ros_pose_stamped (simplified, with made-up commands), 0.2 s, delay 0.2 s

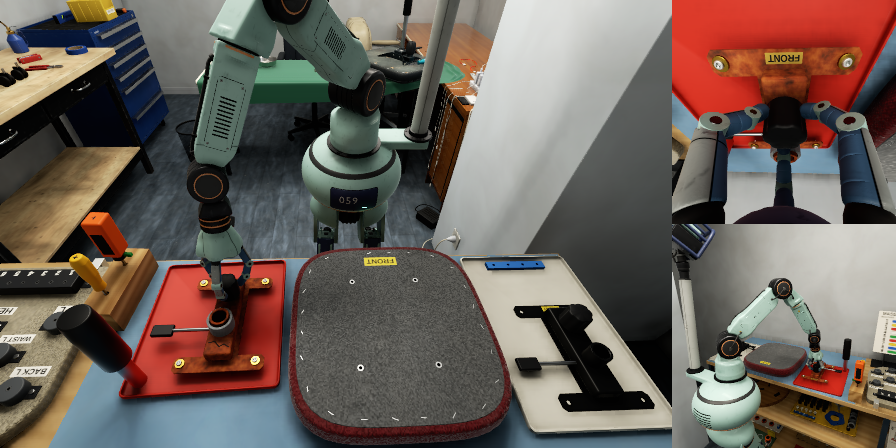R 427 -310 85, 25 -1 -97, 47 88 11, 42, tips 0 -27 146, 25 14 146, -27 16 147. Base. Camera 866 -80 679, -73 2 -68, 2 100 1
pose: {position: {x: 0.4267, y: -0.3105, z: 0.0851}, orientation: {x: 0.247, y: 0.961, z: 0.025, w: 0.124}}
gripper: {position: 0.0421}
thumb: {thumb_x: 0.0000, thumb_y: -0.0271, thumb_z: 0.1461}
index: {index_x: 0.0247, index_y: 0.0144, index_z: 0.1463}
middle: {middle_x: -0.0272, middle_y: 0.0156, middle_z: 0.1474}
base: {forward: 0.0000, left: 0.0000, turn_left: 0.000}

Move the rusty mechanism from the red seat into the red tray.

pose: {position: {x: 0.4262, y: -0.3110, z: 0.0841}, orientation: {x: 0.240, y: 0.961, z: 0.032, w: 0.133}}
gripper: {position: 0.0267}
thumb: {thumb_x: 0.0000, thumb_y: -0.0031, thumb_z: 0.1361}
index: {index_x: -0.0091, index_y: -0.0018, index_z: 0.1273}
middle: {middle_x: 0.0088, middle_y: -0.0034, middle_z: 0.1224}
base: {forward: 0.0000, left: -0.0001, turn_left: 0.000}
